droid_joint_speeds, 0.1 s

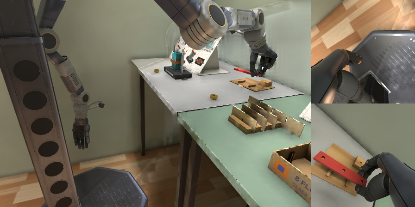R joints 26 51 -51 49 23 -53 23, 686 -265 871, 0 0 -100, 99 -16 0, 16, tips 15 30 124, 24 62 125, 7 62 125, -9 40 57, -21 40 52. L joints 12 -21 5 39 16 -29 53, 42 153 495, -16 -71 -69, 2 -70 72, 96, tips 15 12 123, 21 -106 124, 4 -106 125, -13 -107 122, -28 -104 102. Torso joints 652. Base. Camera -111 -699 1109, 50 75 -43, 84 -55 1

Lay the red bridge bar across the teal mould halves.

[0.03, -0.23, -0.18, 0.84, -0.32, -0.53, 0.59, 0.99, 0.000, 0.000, 0.000, 0.000, 0.000, 0.000, 0.000, 0.000, 0.000, -0.004, 0.013, -0.010, 0.000, 0.000, 0.000, 0.00, 0.03, 0.00, -0.06, 0.01, 0.02, -0.01, 0.00, 0.000, 0.000, 0.000, 0.000, 0.000, 0.000, 0.000, 0.000, 0.000, 0.000, 0.000, 0.000, 0.000, 0.000, 0.000, 0.007, 0.000, 0.000, 0.00]
